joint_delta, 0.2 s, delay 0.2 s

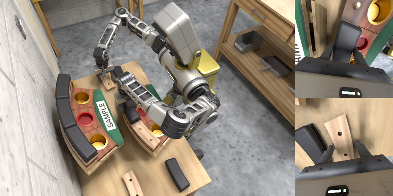R joints 116 68 -120 117 -84 80 -43, 381 -297 26, 0 0 -100, 100 0 0, 69. L joints 124 22 -103 107 -59 82 -12, 359 37 150, 0 0 -100, -100 2 0, 58. Torso joints 280. Base. Camera 527 607 1052, -25 -53 -81, -90 43 0

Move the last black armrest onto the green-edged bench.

R586459541494597580529500 L547625500575523544461490 B500500500
